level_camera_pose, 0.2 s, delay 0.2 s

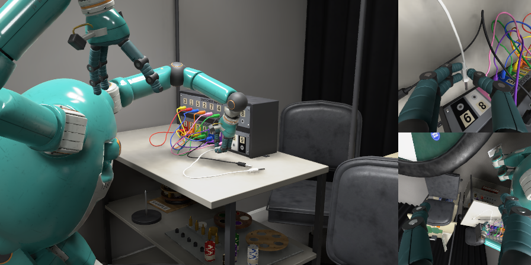R -142 98 815, 25 94 25, -83 7 56, 126, tips 0 -75 146, 12 74 147, -12 74 147. L 75 435 1591, -26 84 48, -39 -55 74, 6, tips 0 13 145, 12 -12 146, -12 -11 147. Base. Camera 490, 0 23 97, 100 0 0
R465524454525594525417507556126t500500500i500500500m500500500 L519609648474584548461445574006t500500500i500500500m500500500 B500500500

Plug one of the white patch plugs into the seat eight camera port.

L522611659472582550461443573000t500478489i500516493m500519492
